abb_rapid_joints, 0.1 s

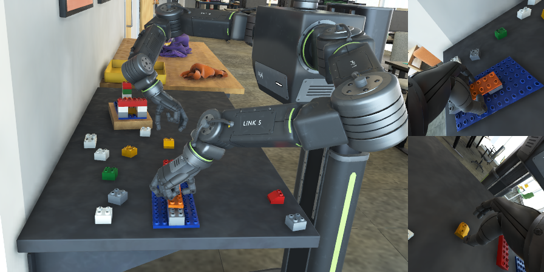R joints 94 43 -116 108 121 -80 -116, 357 -169 63, 0 0 -100, -99 17 0, 51, tips 13 7 105, 20 71 105, 5 72 105, -9 34 55, -19 34 49. L joints 75 69 -104 127 41 -46 75, 421 195 29, -14 -22 -97, -99 12 11, 21, tips 14 -15 90, 14 -60 91, 5 -38 55, -9 -36 49, -18 -35 44. Torso joints 716. Base. Camera 606 955 465, -29 -89 -35, -96 28 7
T_ROB_R: MoveAbsJ [93.8,43.3,-116.3,107.6,121.2,-80.2,-116.1], vmax, fine, tool0;
T_ROB_R: g_MoveTo 51.5;
T_ROB_R: Set_thumb [12.9,7.4,104.9];
T_ROB_R: Set_index [19.9,71.3,105.3];
T_ROB_R: Set_middle [5.1,71.7,105.1];
T_ROB_R: Set_ring [-8.6,34.3,55.1];
T_ROB_R: Set_little [-18.6,33.7,49.0];
T_ROB_L: MoveAbsJ [74.9,69.0,-104.5,127.4,41.2,-46.4,74.9], vmax, fine, tool0;
T_ROB_L: g_MoveTo 21.1;
T_ROB_L: Set_thumb [14.0,-15.4,89.7];
T_ROB_L: Set_index [14.0,-60.4,91.0];
T_ROB_L: Set_middle [4.9,-37.7,55.0];
T_ROB_L: Set_ring [-8.5,-35.5,48.7];
T_ROB_L: Set_little [-18.5,-34.7,44.3];
Set_torso [715.8];
Set_base [0.0,0.0,0.0];

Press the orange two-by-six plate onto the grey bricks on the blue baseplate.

T_ROB_R: g_MoveTo 51.7;
T_ROB_R: Set_thumb [13.0,7.2,104.9];
T_ROB_R: Set_index [19.9,71.5,105.4];
T_ROB_R: Set_middle [5.1,71.8,105.1];
T_ROB_R: Set_ring [-8.6,34.3,54.5];
T_ROB_R: Set_little [-18.3,33.8,48.8];
T_ROB_L: MoveAbsJ [76.3,66.5,-103.4,134.3,31.7,-61.8,79.2], vmax, fine, tool0;
T_ROB_L: g_MoveTo 28.8;
T_ROB_L: Set_thumb [12.9,-10.5,90.0];
T_ROB_L: Set_index [13.5,-66.9,91.0];
T_ROB_L: Set_middle [4.9,-37.2,59.5];
T_ROB_L: Set_ring [-8.5,-34.5,52.3];
T_ROB_L: Set_little [-18.0,-33.8,47.3];
Set_base [0.0,-0.1,0.0];
